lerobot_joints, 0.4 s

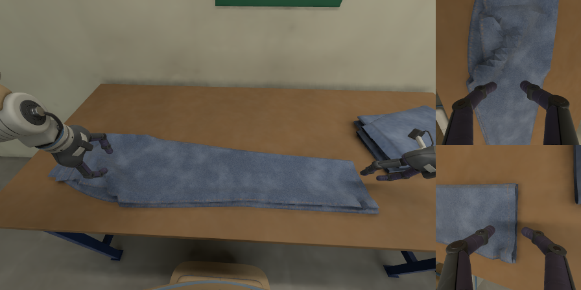R joints 108 72 -117 90 -60 20 -156, 410 -447 863, 21 33 -92, -2 -94 -35, 44, tips 0 -31 147, 0 30 147. L joints 123 58 -117 133 -72 -8 -18, 377 334 921, 35 0 -94, 94 0 35, 39, tips 0 28 146, 0 -27 147. Torso joints 453. Base. Head 3 49. Camera 103 4 1320, 66 4 -75, 6 -100 0
{"right_j1.pos": 108.3, "right_j2.pos": 72.5, "right_j3.pos": -117.3, "right_j4.pos": 89.6, "right_j5.pos": -59.7, "right_j6.pos": 19.6, "right_j7.pos": -155.9, "right_grip.pos": 35, "right_thumb_x.pos": 0.0, "right_thumb_y.pos": -30.9, "right_thumb_z.pos": 146.6, "right_index_x.pos": 0.0, "right_index_y.pos": 29.9, "right_index_z.pos": 147.0, "left_j1.pos": 122.6, "left_j2.pos": 57.9, "left_j3.pos": -117.3, "left_j4.pos": 133.0, "left_j5.pos": -72.3, "left_j6.pos": -8.3, "left_j7.pos": -17.8, "left_grip.pos": 31, "left_thumb_x.pos": 0.0, "left_thumb_y.pos": 28.1, "left_thumb_z.pos": 146.2, "left_index_x.pos": 0.0, "left_index_y.pos": -27.4, "left_index_z.pos": 147.2, "t1.pos": 453.4, "forward.pos": 0.0, "left.pos": 0.0, "turn_left.pos": 0.0, "pan.pos": 3.3, "tilt.pos": 48.6}

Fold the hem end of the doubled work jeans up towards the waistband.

{"right_j1.pos": 108.0, "right_j2.pos": 72.1, "right_j3.pos": -117.6, "right_j4.pos": 88.7, "right_j5.pos": -59.6, "right_j6.pos": 20.3, "right_j7.pos": -157.7, "right_grip.pos": 35, "right_thumb_x.pos": 0.0, "right_thumb_y.pos": -31.0, "right_thumb_z.pos": 146.6, "right_index_x.pos": 0.0, "right_index_y.pos": 30.1, "right_index_z.pos": 147.0, "left_j1.pos": 122.6, "left_j2.pos": 57.9, "left_j3.pos": -117.3, "left_j4.pos": 133.0, "left_j5.pos": -72.3, "left_j6.pos": -8.3, "left_j7.pos": -17.8, "left_grip.pos": 31, "left_thumb_x.pos": 0.0, "left_thumb_y.pos": 27.4, "left_thumb_z.pos": 146.2, "left_index_x.pos": 0.0, "left_index_y.pos": -27.5, "left_index_z.pos": 147.2, "t1.pos": 453.4, "forward.pos": 0.3, "left.pos": 0.0, "turn_left.pos": 0.0, "pan.pos": 3.3, "tilt.pos": 48.6}
